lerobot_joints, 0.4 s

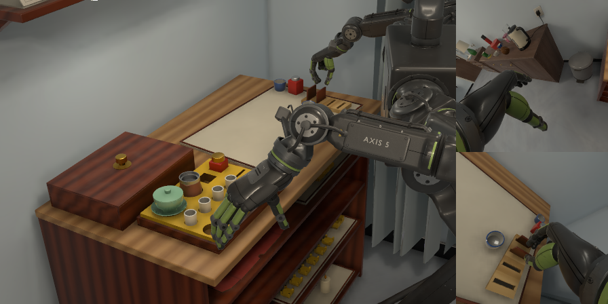R joints 96 118 -111 97 76 -39 14, 268 -659 896, 0 0 -100, 88 -48 0, 19, tips 15 30 124, 23 64 126, 7 64 126, -10 40 66, -21 39 60. L joints 60 113 -47 122 84 -67 41, 339 488 1098, 0 0 -100, -92 -38 0, 96, tips 15 12 123, 21 -106 124, 4 -106 125, -13 -107 122, -28 -104 102. Torso joints 424. Base. Camera 185 1368 1750, 18 -86 -49, -98 -18 -6
{"right_j1.pos": 96.1, "right_j2.pos": 117.9, "right_j3.pos": -110.6, "right_j4.pos": 97.3, "right_j5.pos": 76.2, "right_j6.pos": -38.7, "right_j7.pos": 14.0, "right_grip.pos": 20, "right_thumb_x.pos": 14.6, "right_thumb_y.pos": 29.8, "right_thumb_z.pos": 124.2, "right_index_x.pos": 23.4, "right_index_y.pos": 63.7, "right_index_z.pos": 125.6, "right_middle_x.pos": 6.7, "right_middle_y.pos": 64.1, "right_middle_z.pos": 125.5, "right_ring_x.pos": -9.7, "right_ring_y.pos": 40.2, "right_ring_z.pos": 66.1, "right_little_x.pos": -21.4, "right_little_y.pos": 38.9, "right_little_z.pos": 59.6, "left_j1.pos": 60.0, "left_j2.pos": 112.8, "left_j3.pos": -47.1, "left_j4.pos": 122.3, "left_j5.pos": 84.1, "left_j6.pos": -67.0, "left_j7.pos": 40.8, "left_grip.pos": 100, "left_thumb_x.pos": 15.0, "left_thumb_y.pos": 12.0, "left_thumb_z.pos": 123.1, "left_index_x.pos": 21.1, "left_index_y.pos": -105.7, "left_index_z.pos": 124.2, "left_middle_x.pos": 4.0, "left_middle_y.pos": -106.2, "left_middle_z.pos": 125.3, "left_ring_x.pos": -12.5, "left_ring_y.pos": -106.9, "left_ring_z.pos": 121.5, "left_little_x.pos": -28.1, "left_little_y.pos": -104.4, "left_little_z.pos": 102.2, "t1.pos": 424.3, "forward.pos": 0.0, "left.pos": 0.0, "turn_left.pos": 0.0}

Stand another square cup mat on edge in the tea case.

{"right_j1.pos": 96.0, "right_j2.pos": 116.2, "right_j3.pos": -114.3, "right_j4.pos": 95.6, "right_j5.pos": 74.8, "right_j6.pos": -35.0, "right_j7.pos": 15.6, "right_grip.pos": 20, "right_thumb_x.pos": 14.8, "right_thumb_y.pos": 29.7, "right_thumb_z.pos": 124.2, "right_index_x.pos": 23.4, "right_index_y.pos": 63.8, "right_index_z.pos": 125.6, "right_middle_x.pos": 6.7, "right_middle_y.pos": 64.1, "right_middle_z.pos": 125.5, "right_ring_x.pos": -9.8, "right_ring_y.pos": 40.2, "right_ring_z.pos": 65.7, "right_little_x.pos": -20.7, "right_little_y.pos": 39.4, "right_little_z.pos": 59.8, "left_j1.pos": 60.0, "left_j2.pos": 112.8, "left_j3.pos": -47.2, "left_j4.pos": 122.3, "left_j5.pos": 84.1, "left_j6.pos": -67.0, "left_j7.pos": 40.8, "left_grip.pos": 100, "left_thumb_x.pos": 15.0, "left_thumb_y.pos": 12.0, "left_thumb_z.pos": 123.1, "left_index_x.pos": 21.1, "left_index_y.pos": -105.6, "left_index_z.pos": 124.2, "left_middle_x.pos": 3.9, "left_middle_y.pos": -106.2, "left_middle_z.pos": 125.3, "left_ring_x.pos": -12.6, "left_ring_y.pos": -106.9, "left_ring_z.pos": 121.5, "left_little_x.pos": -28.2, "left_little_y.pos": -104.4, "left_little_z.pos": 102.2, "t1.pos": 424.3, "forward.pos": 0.0, "left.pos": -0.1, "turn_left.pos": 0.0}
